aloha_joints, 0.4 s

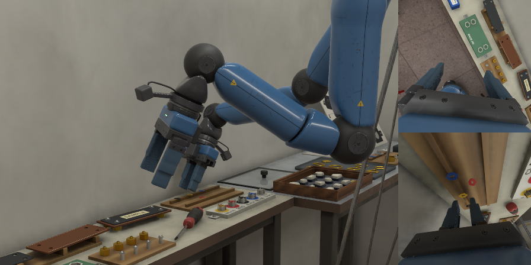R joints 12 27 51 31 -74 -86, 613 -215 45, 20 46 -86, -92 40 0, 26. L joints 30 -7 131 0 -100 -170, 402 401 231, 37 21 -91, 63 -77 8, 94. Torso joints 785. Base. Camera -159 1486 504, 39 -91 -16, -92 -40 -1
[0.527, -0.116, 2.290, 0.007, -1.739, -2.967, 1.00, 0.206, 0.464, 0.896, 0.539, -1.287, -1.507, 0.28, 0.785, 0.000, 0.000, 0.000]

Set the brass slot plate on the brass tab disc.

[0.528, -0.116, 2.290, 0.007, -1.739, -2.967, 1.00, 0.206, 0.476, 0.849, 0.545, -1.256, -1.525, 0.28, 0.785, 0.000, 0.000, 0.000]
